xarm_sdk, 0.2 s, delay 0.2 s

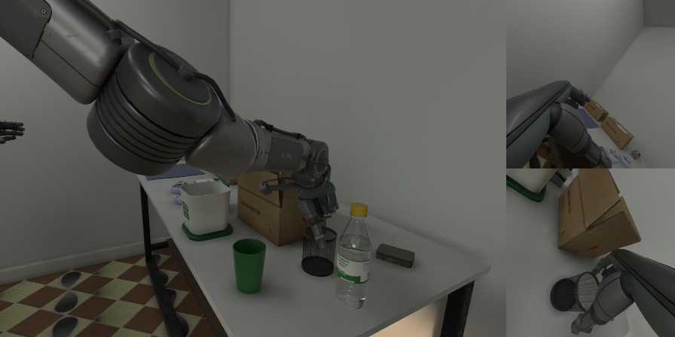R 610 -720 96, 6 -33 -94, 98 18 0, 70, tips 18 -5 149, 18 113 149, 8 52 88, -12 47 79, -25 47 71. L 663 363 291, 55 -82 -17, -82 -50 -29, 114, tips 18 13 147, 25 -124 148, 5 -124 149, -15 -125 145, -33 -123 122. Camera -63 -742 407, 94 27 -22, 28 -96 2
right.set_servo_cartesian([610.4, -720.3, 96.3, -179.8, 19.7, 100.2])
right.set_gripper_position(521)
right.move_thumb(18.1, -5.2, 148.7)
right.move_index(17.8, 113.1, 149.4)
right.move_middle(7.5, 52.1, 88.4)
right.move_ring(-12.1, 47.4, 78.8)
right.move_little(-25.3, 46.6, 70.9)
left.set_servo_cartesian([662.7, 363.4, 291.2, -120.2, -70.6, -117.0])
left.set_gripper_position(850)
left.move_thumb(17.9, 12.6, 147.0)
left.move_index(25.1, -124.1, 148.4)
left.move_middle(4.7, -124.5, 149.1)
left.move_ring(-14.9, -125.3, 144.7)
left.move_little(-33.4, -123.0, 122.4)

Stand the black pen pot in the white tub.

right.set_servo_cartesian([610.7, -720.3, 96.0, -179.9, 19.8, 100.2])
right.set_gripper_position(445)
right.move_thumb(18.1, 0.1, 148.8)
right.move_index(17.8, 108.8, 149.4)
right.move_middle(7.5, 52.1, 86.9)
right.move_ring(-12.2, 47.9, 77.3)
right.move_little(-24.8, 46.7, 70.6)
left.set_servo_cartesian([662.4, 363.4, 291.3, -119.9, -70.7, -117.3])
